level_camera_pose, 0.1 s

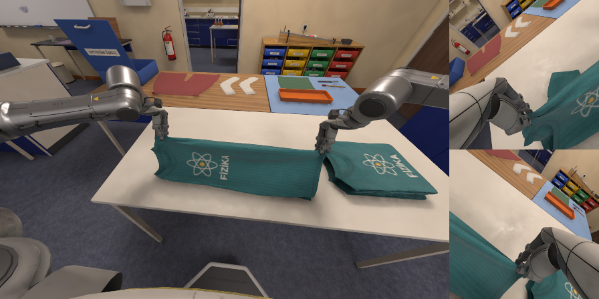R 354 396 383, -3 97 -25, 11 25 96, 0, tips 17 43 134, 26 54 136, 4 54 135, -11 51 132. L -249 396 458, -4 97 -25, -13 -25 -96, 0, tips 17 -40 134, 26 -54 136, 7 -55 137, -11 -52 132. Base. Head 6 46. Camera 1379, 0 72 69, 100 0 0
R589599346497597475511525596000t500500500i500500500m500500500r500500500 L438599365496597475487475404000t500500500i500500500m500500500r500500500 B500500500 E500500

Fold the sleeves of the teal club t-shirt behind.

R589603349497597476512524596000t506544474i491473485m502486492 L438602369497597477488476404000t507455474i491526486m498518490
